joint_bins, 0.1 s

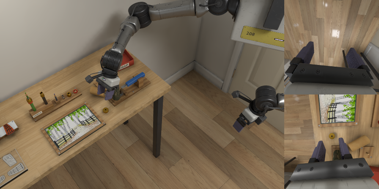R joints 31 73 -32 87 65 -67 -150, 523 -608 113, 40 -14 -90, -37 -93 -2, 40. L joints 66 24 -77 110 70 -90 137, 445 14 103, 3 -16 -99, -82 56 -11, 94. Torso joints 393. Base. Camera 1200 -133 1108, -58 -25 -78, -37 93 -2

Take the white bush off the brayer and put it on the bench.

108 151 127 148 113 161 157 110 128 128 128 128 128 128 128 255 128 128 128 128
